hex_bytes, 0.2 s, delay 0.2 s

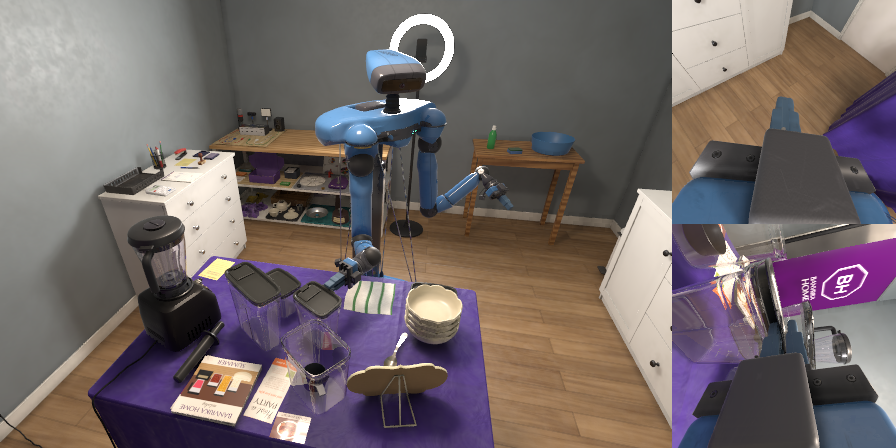R -40 830 1003, -70 6 -71, -4 -100 -4, 11. L 832 864 1631, 43 48 -77, -87 0 -49, 0. Base. Camera 1017, -1 50 87, 100 2 0

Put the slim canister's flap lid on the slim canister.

7FC7FC785800800800E18800800800800800800FFF800800800
